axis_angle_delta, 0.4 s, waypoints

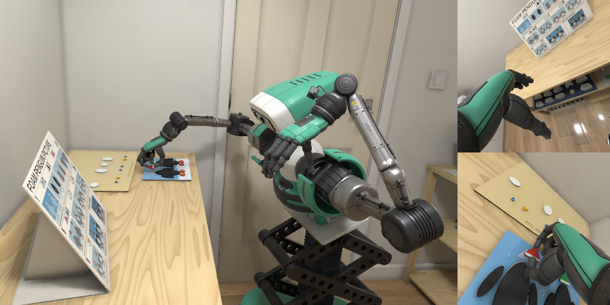R 562 -390 29, 0 0 -100, 98 -18 0, 10, tips 17 30 106, 17 65 107, 6 45 65, -10 42 58, -22 41 53. L 339 330 272, 1 0 -100, -100 1 -1, 96, tips 15 12 123, 21 -106 124, 4 -106 125, -13 -107 122, -28 -104 102. Base. Camera 758 1073 561, -32 -90 -29, -95 32 7

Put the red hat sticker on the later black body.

right position: 0.2 0.1 -1.1; rotation: 0.17 0.98 -0.06 6.8; gripper: 0.7; thumb: 0.0 0.2 -0.1; index: 0.0 -0.2 -0.1; middle: 0.0 0.0 0.0; ring: 0.0 -0.1 0.1; little: 0.1 -0.1 0.1
left position: -0.1 0.0 0.0
